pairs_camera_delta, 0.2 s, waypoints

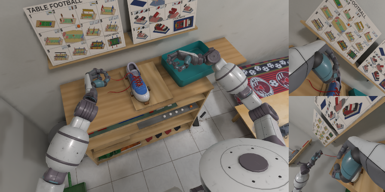R 153 -168 1030, -73 63 -28, -68 -62 38, 10, tips 24 35 133, 26 78 135, 8 55 93. L -199 -120 956, 63 -48 61, 75 57 -34, 0, tips 25 -50 133, 28 -64 136, 9 -56 79. Base. Camera 1826, 0 -54 -84

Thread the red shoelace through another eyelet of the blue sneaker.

R: position x=-24 y=-7 z=-9 rotation rx=-6.6 ry=-8.0 rz=+8.8 grip=-3 thumb thumb_x=+0 thumb_y=+2 thumb_z=+0 index index_x=+0 index_y=-2 index_z=+0 middle middle_x=+0 middle_y=+0 middle_z=+1 | L: position x=+48 y=-18 z=-29 rotation rx=+5.3 ry=+7.1 rz=-0.4 thumb thumb_x=+1 thumb_y=-8 thumb_z=-4 index index_x=+1 index_y=+9 index_z=-6 middle middle_x=+0 middle_y=+0 middle_z=+0 | base forward=+0 left=+0 turn_left=+0.0
